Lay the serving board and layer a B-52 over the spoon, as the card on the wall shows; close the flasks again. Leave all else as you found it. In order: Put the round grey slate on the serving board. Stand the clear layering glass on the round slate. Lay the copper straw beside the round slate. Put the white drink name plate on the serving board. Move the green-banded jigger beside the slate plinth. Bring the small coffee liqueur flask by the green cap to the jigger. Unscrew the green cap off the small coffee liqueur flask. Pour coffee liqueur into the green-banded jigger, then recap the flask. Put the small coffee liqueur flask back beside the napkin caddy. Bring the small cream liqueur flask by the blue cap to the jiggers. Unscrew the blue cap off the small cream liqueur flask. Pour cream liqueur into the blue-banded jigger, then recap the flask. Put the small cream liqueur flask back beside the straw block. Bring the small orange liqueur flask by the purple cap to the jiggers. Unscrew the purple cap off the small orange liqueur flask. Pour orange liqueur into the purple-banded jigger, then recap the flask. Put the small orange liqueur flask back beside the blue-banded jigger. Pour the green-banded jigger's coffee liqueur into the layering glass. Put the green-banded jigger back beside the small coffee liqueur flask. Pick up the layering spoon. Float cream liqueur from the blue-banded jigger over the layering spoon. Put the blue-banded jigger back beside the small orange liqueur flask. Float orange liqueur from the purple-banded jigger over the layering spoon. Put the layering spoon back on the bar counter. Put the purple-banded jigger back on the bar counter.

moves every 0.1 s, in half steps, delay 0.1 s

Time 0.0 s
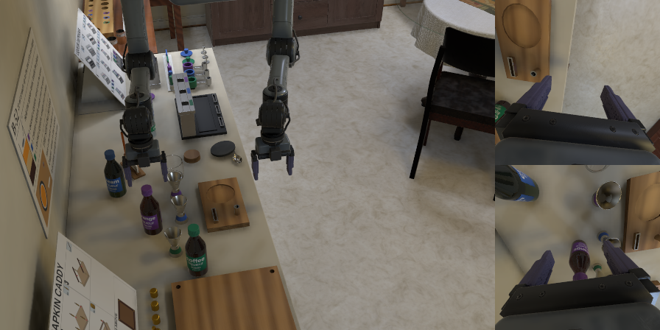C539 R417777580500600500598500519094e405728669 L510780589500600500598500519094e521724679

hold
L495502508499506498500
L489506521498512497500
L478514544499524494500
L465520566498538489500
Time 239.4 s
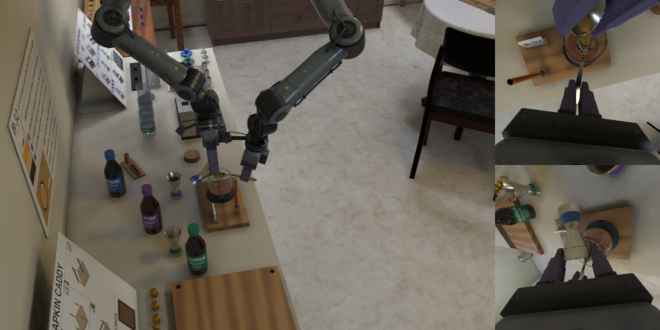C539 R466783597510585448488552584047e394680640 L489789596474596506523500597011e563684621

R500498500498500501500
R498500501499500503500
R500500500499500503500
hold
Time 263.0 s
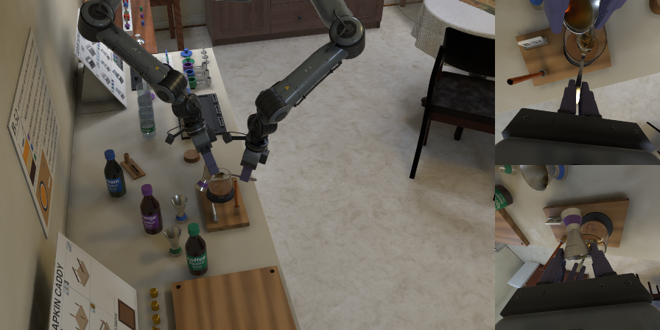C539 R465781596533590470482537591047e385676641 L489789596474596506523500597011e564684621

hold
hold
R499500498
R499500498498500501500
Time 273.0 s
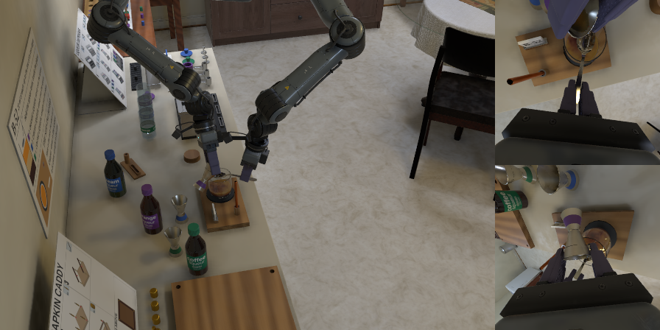C539 R465783596517589457475546585047e392676639 L489789596474596506523500597011e564684621

hold
hold
R497500499498500501500
hold
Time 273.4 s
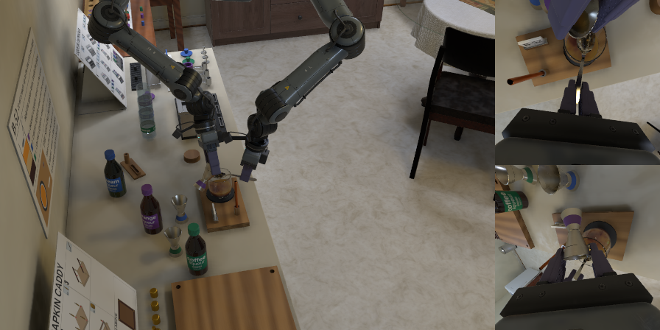C539 R466783596517589457474546585047e393676639 L489789596474596506523500597011e564684621

R500500500
hold
R500500500498500501500
hold
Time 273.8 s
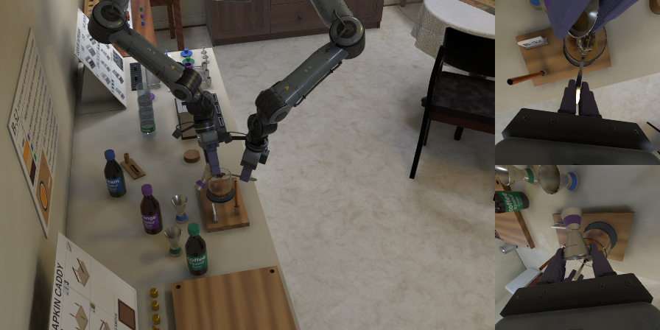C539 R465783596516588456474547585047e393676639 L489789596474596506523500597011e564684621

hold
R500500500499500503500
hold
hold
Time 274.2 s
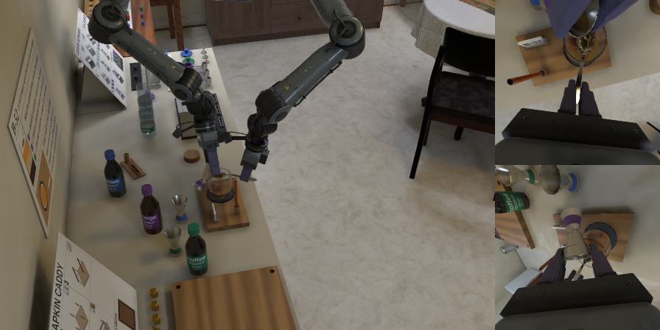C539 R465783596515588455473547584047e393676639 L489789596474596506523500597011e564684621

hold
R502498499498500501500
hold
R501500502
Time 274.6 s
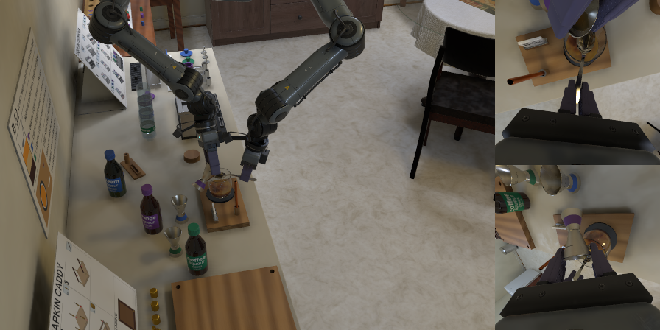C539 R466783596514588455473547584047e394677639 L489789596474596506523500597011e564684621

hold
R500500500498500501500
hold
hold
